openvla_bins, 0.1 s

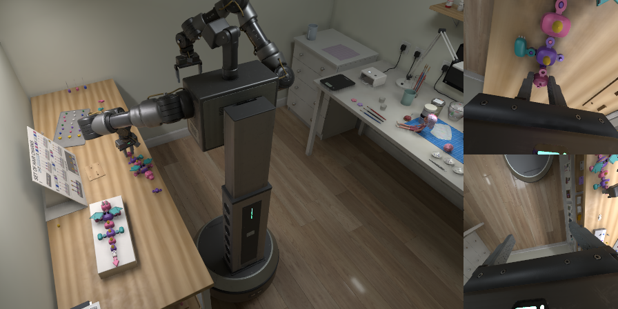R -220 -401 1735, 0 73 68, -89 31 -33, 110. L -577 -6 1876, -10 66 75, -73 46 -50, 28. Base. Camera 1299, 0 -73 -68

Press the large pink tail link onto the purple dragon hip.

128 128 128 128 128 128 255 128 129 130 128 128 128 0 128 128 128
